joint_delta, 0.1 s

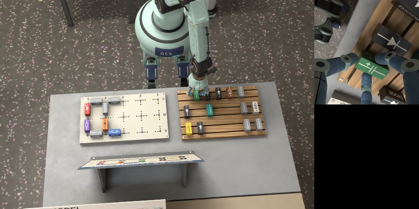R joints -18 25 133 -9 15 26, 309 108 832, -1 0 -100, 100 0 -1, 33, tips 0 -25 146, 21 12 146, -21 12 147. Torso joints 270. Base. Camera 1230 -128 2478, -46 2 -89, 7 100 -1

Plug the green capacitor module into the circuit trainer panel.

R500506500495492505492t500504500i496498500m504498500 B500500500
